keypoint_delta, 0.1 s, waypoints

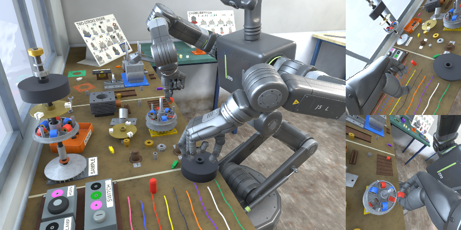R -7 407 847, 0 100 0, 29 0 96, 5, tips 15 32 124, 16 59 125, 6 45 63, -10 42 56, -22 41 51. L 74 379 469, 0 100 0, 97 0 -24, 34, tips 15 -22 125, 24 -71 126, 6 -71 125, -10 -41 66, -21 -39 60. Base. Camera 555, 1 50 87, 100 -1 0

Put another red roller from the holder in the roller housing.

R500542500503499505496499496t501511496i502490497m500500500r500500500l500501499 L500500500495500502504500499t500500500i500501500m500500500r500500499l500500500 B501500500
